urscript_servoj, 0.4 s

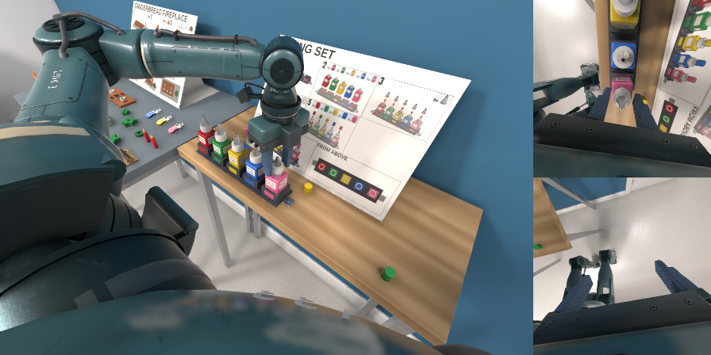R joints 119 80 -83 127 -63 115 -127, 287 -326 242, 0 0 -100, 0 -100 0, 110. L joints 106 67 -104 121 97 -89 132, 377 281 94, -1 0 -100, 98 -19 -1, 40. Torso joints 362. Base. Camera 90 54 431, 52 46 -72, 67 -75 0
servoj([2.0807, 1.3977, -1.4406, 2.2156, -1.0909, 2.0033, -2.2115]) # right
rq_move(0) # right
servoj([1.8539, 1.1752, -1.8089, 2.1145, 1.6853, -1.5450, 2.3012]) # left
rq_move(163) # left
set_torso([0.362])
set_base([0.000, 0.000, 0.0000])

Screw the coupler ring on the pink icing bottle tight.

servoj([2.0816, 1.3973, -1.4400, 2.2149, -1.0900, 2.0042, -2.2112]) # right
servoj([1.8410, 1.1822, -1.7901, 2.1159, 1.6861, -1.5471, 2.9181]) # left
set_base([0.000, 0.000, 0.0002])
